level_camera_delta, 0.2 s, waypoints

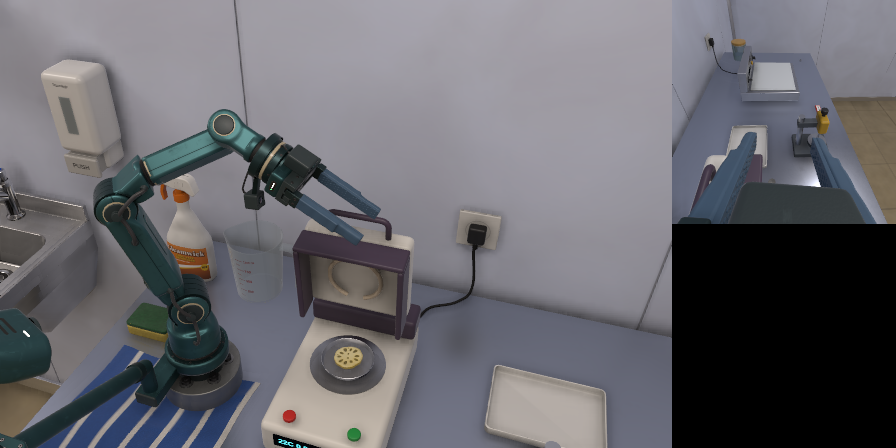R 33 498 692, 82 44 -36, -42 4 -91, 53. Camera 1820, 0 59 81, 100 1 0

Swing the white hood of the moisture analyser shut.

R474513571523484528500
